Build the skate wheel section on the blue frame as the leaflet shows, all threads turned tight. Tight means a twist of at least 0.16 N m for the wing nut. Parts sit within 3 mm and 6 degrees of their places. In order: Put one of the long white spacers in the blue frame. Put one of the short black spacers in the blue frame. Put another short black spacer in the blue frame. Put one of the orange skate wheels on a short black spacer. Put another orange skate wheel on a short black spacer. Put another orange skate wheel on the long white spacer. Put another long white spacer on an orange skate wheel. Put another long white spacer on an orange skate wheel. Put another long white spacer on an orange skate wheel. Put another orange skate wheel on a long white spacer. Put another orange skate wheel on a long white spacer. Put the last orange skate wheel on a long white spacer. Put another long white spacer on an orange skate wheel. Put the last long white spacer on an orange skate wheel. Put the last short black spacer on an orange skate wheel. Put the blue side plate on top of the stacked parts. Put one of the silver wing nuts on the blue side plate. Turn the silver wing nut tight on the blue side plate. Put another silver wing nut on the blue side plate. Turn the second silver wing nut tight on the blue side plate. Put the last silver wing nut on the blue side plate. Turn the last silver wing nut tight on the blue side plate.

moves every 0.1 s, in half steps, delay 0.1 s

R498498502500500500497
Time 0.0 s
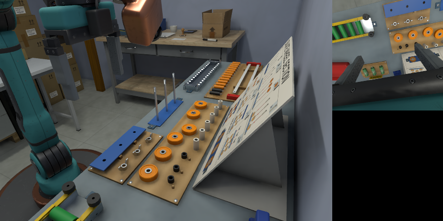C529 R466536340500600500545500589110

R505502510500492500500
R518510524502478502493
R535520541502458504500
R551532559501440508494
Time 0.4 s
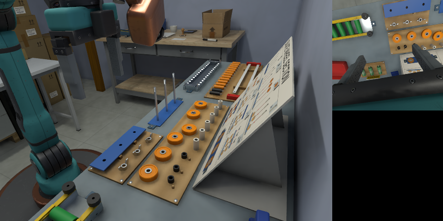C529 R467536342499600501539500592100

R562538570501426508500
R570542578501420510494
R572544578501416510500
R573544580499416510494
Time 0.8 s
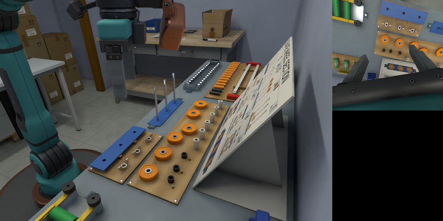C529 R477543353494600500499500600088

R573544580497416510500
R573544580497416510493
R573544580495416508500
R573544580495414508494
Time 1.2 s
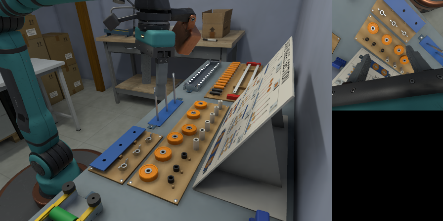C529 R490550366489599494453500588075

R571544580493414507500
R571544580493416507494
R571544580492416505500
R571544580492416503494
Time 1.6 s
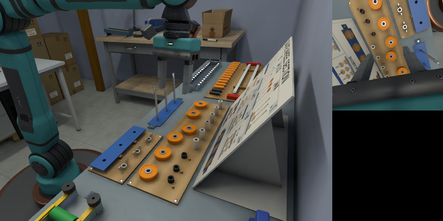C529 R502558378490598485417500556063

R571544580492416501500
R572544578492416501494
R572544578490416501500
R572544578490414499493
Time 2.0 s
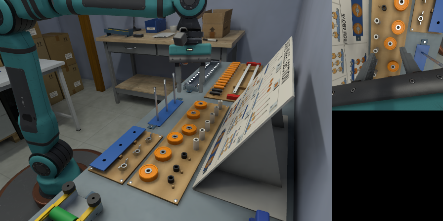C529 R514566391497597477401500511051

R571544580490414497500
R572544578490416497494
R572544578490416495500
R572544578492416495494
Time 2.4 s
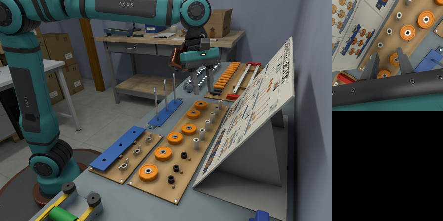C529 R526573404510596472407500464038

R572544578493416493500
R572542578493416491500
R562540570495426492500
R550536554497440494500
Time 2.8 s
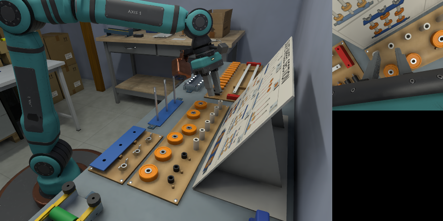C529 R539581417526594477434499425032

R531524535499460494500
R515512517500478496497
R503502506
hold
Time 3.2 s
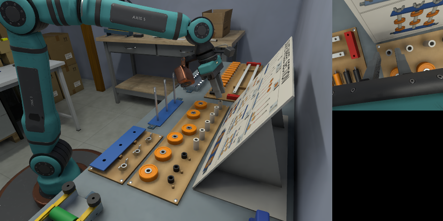C529 R544585423533593482452500412029

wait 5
R496496498
R496494498
hold
hold
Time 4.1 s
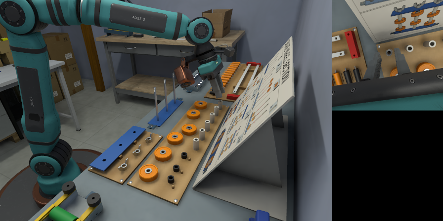C529 R544585423533593482453500412029

hold
R496500500
R496514500
R496530500
R496542500
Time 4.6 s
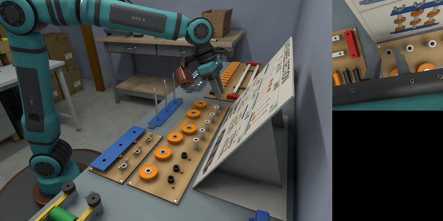C529 R544586423533593482453500412029

R496546500
R496536500
R496524498
R498512498
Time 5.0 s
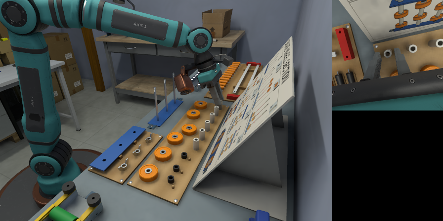C529 R544594423533593482453500412029

hold
hold
R498496500500500500478
hold
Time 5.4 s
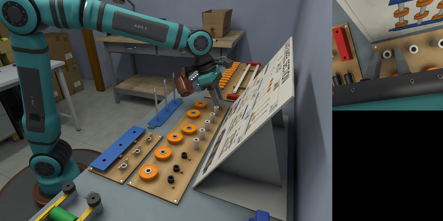C529 R544595422533593482453500412029

hold
hold
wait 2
R496480500
R494460497
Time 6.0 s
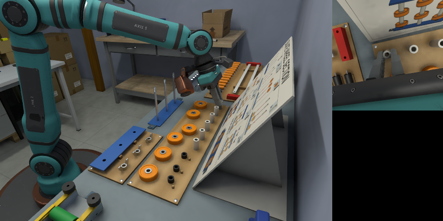C529 R544595423533593482453500412015

R483430492
R467410485
R448396477
R432390474
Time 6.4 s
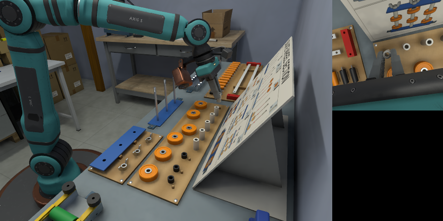C529 R541584421533593482453500412015

R418394473
R410400476
R397410485
R388424499
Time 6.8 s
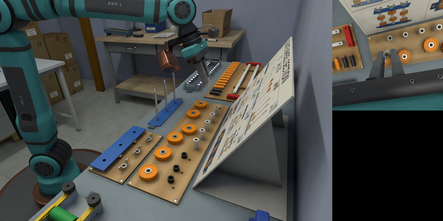C529 R528567417533593483453500412015

R378444514
R375464528
R377482536
R382496538
